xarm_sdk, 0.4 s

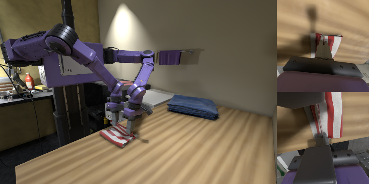R 353 82 867, 14 -19 -97, 6 -98 19, 3. L 472 88 866, -5 -20 -98, 6 -98 20, 3. Base. Camera 900 -298 1230, -67 70 -26, 72 69 1
right.set_servo_cartesian([353.1, 82.4, 867.5, 168.7, -7.0, 4.8])
right.set_gripper_position(25)
left.set_servo_cartesian([472.1, 87.9, 866.3, 168.7, 3.2, 2.8])
left.set_gripper_position(27)
base.move(0.0, 0.0, 0.0)

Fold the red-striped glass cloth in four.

right.set_servo_cartesian([354.6, 50.4, 903.0, 171.8, -7.0, 4.5])
right.set_gripper_position(0)
left.set_servo_cartesian([475.3, 56.0, 902.7, 171.8, 3.3, 3.0])
left.set_gripper_position(41)
base.move(-0.1, 0.0, 0.0)
